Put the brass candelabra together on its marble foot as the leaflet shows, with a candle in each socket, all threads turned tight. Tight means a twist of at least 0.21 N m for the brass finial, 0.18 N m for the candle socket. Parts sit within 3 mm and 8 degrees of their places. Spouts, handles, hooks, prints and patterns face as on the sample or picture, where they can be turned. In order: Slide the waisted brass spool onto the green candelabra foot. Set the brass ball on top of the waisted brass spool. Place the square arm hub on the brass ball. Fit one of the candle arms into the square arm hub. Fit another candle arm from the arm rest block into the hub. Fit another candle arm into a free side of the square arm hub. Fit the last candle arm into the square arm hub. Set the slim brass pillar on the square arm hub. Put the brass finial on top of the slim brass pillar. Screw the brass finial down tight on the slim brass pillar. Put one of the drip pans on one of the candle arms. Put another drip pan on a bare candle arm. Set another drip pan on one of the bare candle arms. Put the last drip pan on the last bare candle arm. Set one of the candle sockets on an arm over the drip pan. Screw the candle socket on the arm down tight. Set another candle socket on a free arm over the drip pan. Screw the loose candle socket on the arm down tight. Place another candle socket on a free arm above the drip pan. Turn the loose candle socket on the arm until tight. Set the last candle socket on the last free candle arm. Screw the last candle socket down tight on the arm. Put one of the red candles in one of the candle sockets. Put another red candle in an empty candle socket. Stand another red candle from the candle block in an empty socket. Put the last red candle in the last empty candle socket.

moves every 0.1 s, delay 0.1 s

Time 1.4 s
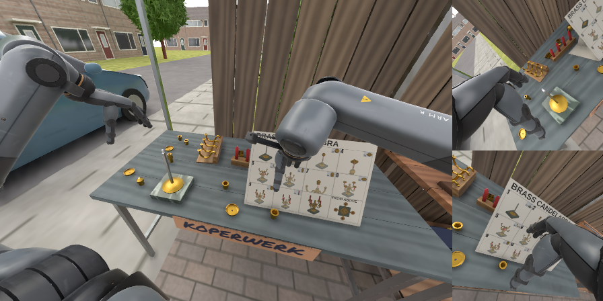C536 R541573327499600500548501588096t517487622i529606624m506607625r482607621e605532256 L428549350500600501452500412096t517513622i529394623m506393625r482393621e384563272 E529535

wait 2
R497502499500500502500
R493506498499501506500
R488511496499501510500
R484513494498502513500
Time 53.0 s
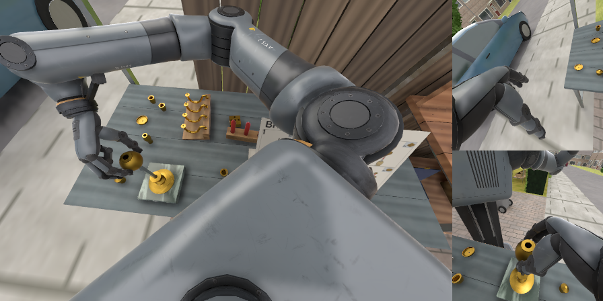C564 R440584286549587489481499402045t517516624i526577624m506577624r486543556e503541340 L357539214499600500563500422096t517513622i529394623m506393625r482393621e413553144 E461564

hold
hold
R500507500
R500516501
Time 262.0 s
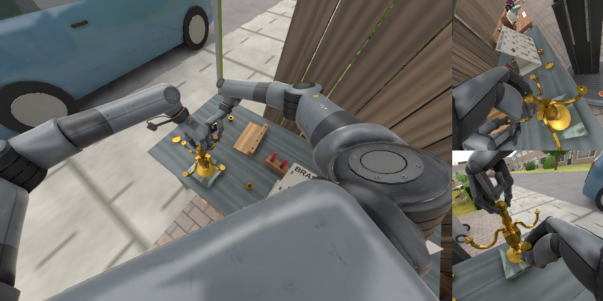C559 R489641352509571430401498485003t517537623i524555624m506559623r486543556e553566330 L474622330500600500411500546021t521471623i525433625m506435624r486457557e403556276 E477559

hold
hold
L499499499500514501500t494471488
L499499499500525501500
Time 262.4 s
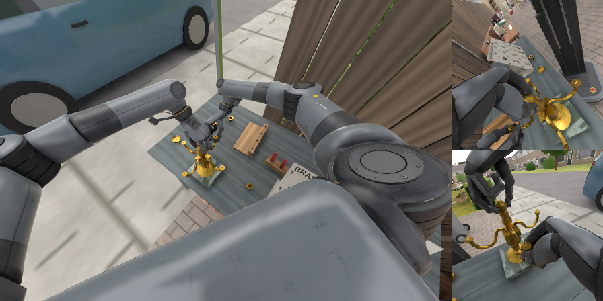C559 R489641352509571430401498485003t517537623i524555624m506559623r486543556e553566330 L474622330501600500419501558020t522471623i525433625m506435624r486457557e406556278 E477559

L499498500500519500500t492471488e515497510
hold
hold
hold
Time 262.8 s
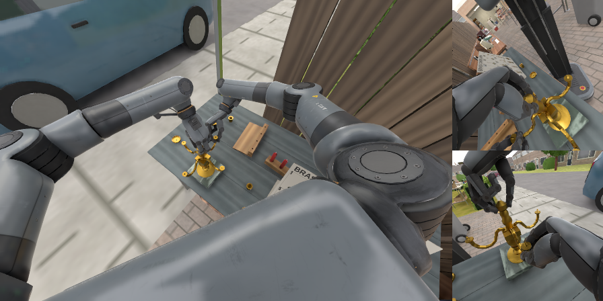C559 R489642352509571430401498485003t517537623i524555624m506559623r486543556e552566330 L474622330501600500434501575020t523471623i525434625m506435624r486457557e411556281 E477559

Lt491472488m500515494
hold
Lt496486496i500508498m500508498
Lt501500500i500500501m500501500
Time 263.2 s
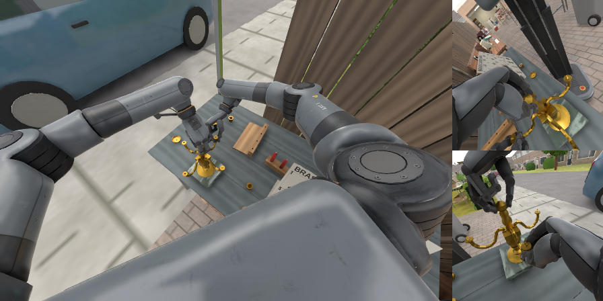C559 R489642352509571430401498485003t517537623i524555624m506559623r486543556e552566330 L474622330501600500434501575020t522471623i525434624m506434625r486457557e411556281 E477559

Lt500501500i500499500m500499500
Lt499501500i500499500m500498500
L500500500t499501499i500499499m500498499
Lt499502499i500498499m500498499
Lt497509500i501492499m500492499r500502504
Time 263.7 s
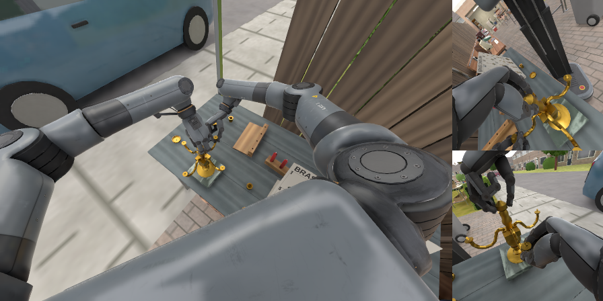C559 R489642352509571430401498485003t517537623i524555624m506559623r486543556e552566330 L474622330501600500435500576026t522473623i525432625m506431625r486457557e411556282 E477559

Lt496513501i501489500m500491500r500502506
Lt496509500i501492500r500502507
Lt497504500i500497500r500501505
Lr500501504
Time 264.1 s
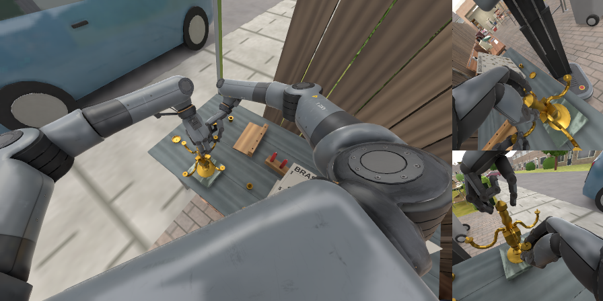C559 R489642352509571430401498485003t517537623i524555624m506559623r486543556e552566330 L474622330501600500435500576045t519484623i526422624m506423624r487459562e411556282 E477559

hold
hold
Lr500500501
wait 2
R503500499500503500500
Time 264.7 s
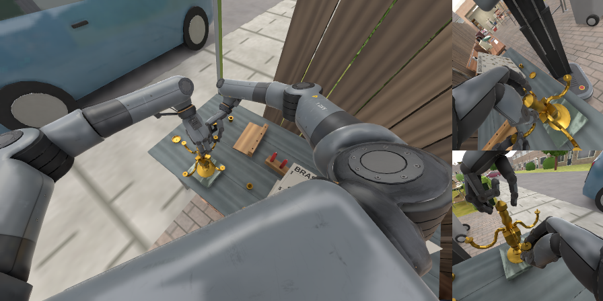C559 R489642352509571430401498485003t517537623i524555624m506559623r486543556e552566330 L474622330501600500435500576047t517485623i526422624m506422624r487460567e411556282 E477559

R506500497500507500500
R508500495500509500500e526493500
R508500495499508500500
R505499497499505500500
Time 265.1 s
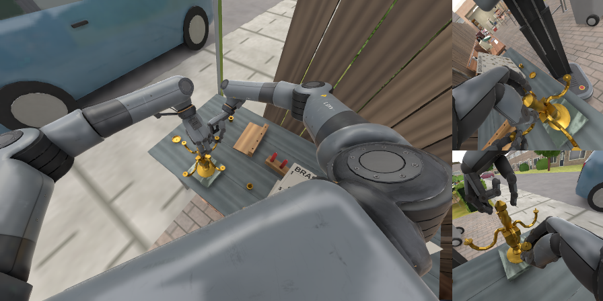C559 R491642350504571429400499494003t517537623i524555624m506559623r486543556e560565329 L474622330501600500435500576047t517485623i526422624m506422624r487460567e411556281 E477559

R502500499
hold
R500500500500500500500
hold
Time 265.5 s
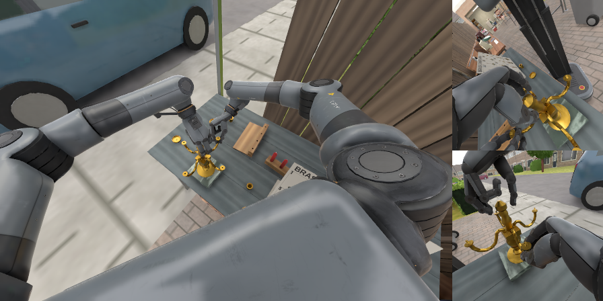C559 R492641350500570429400499498004t517537623i524555624m506559623r486543556e563564329 L474621330501600500435500576047t517485623i526422624m506422624r487460567e411556282 E477559

R501500499
hold
L500500500
hold
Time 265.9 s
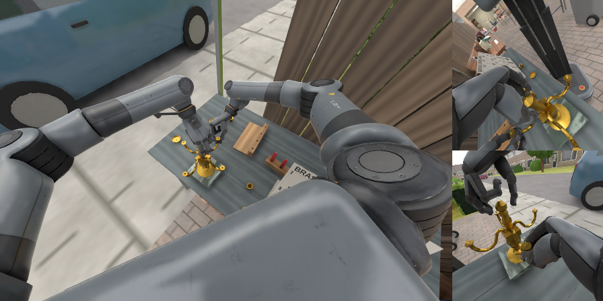C559 R492641350500570429400499498004t517537623i524555624m506559623r486543556e563564329 L474621330501600500435500576047t517485623i526422624m506422624r487460567e411556281 E477559

hold
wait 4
R498500501500497500500t500506499i500499500m500496499
R496500503500495500500t500501500i500499500m500499500
R497500502500496500500t500499500i500501500m500501500
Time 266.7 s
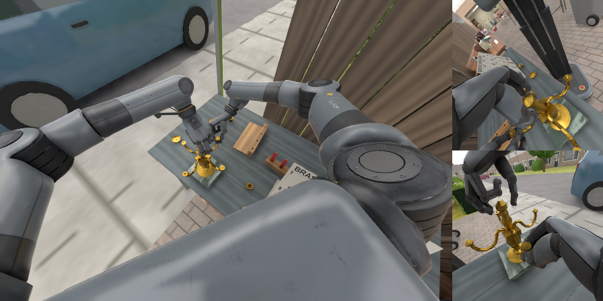C559 R491641350502570429400498496004t517537624i524556624m506559623r486543556e562564329 L474621330501600500435500576047t517485623i526422624m506422624r487460567e411556282 E477559

R498500501t500498500i500502500m500502500
Ri500503500m500503500
Rt500498500i500503500m500503500
Rt500491499i501509500m500508500r500499504
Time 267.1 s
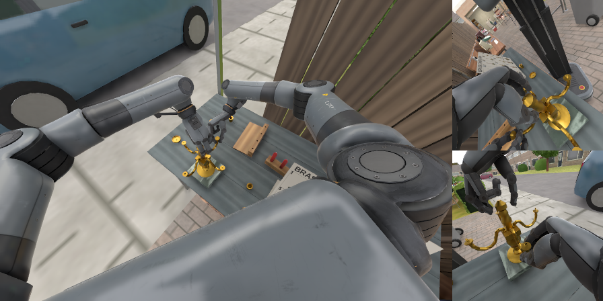C559 R491642350504570429400499493009t517535624i524558624m506562624r486543556e559565330 L474621330501600500435500576047t517485623i526422624m506422624r487460567e411556281 E477559

Rt500491500i501509501m500507501r500497506
Ri501507500m500504501r500498508
hold
Ri500502500r500500504
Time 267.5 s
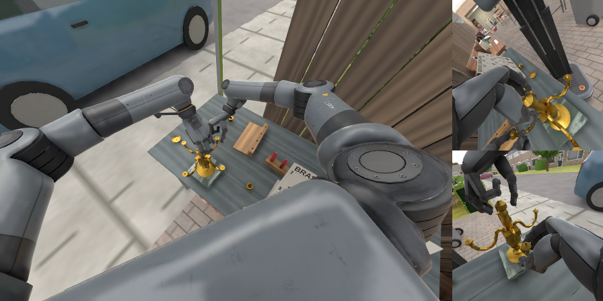C559 R491642350504570429400498493025t517526624i525567625m506568624r487540563e559565329 L474621330501600500435500576047t517485623i526422624m506422624r487460567e411556281 E477559

R500499500500499499500
R500499501r500500502
hold
hold
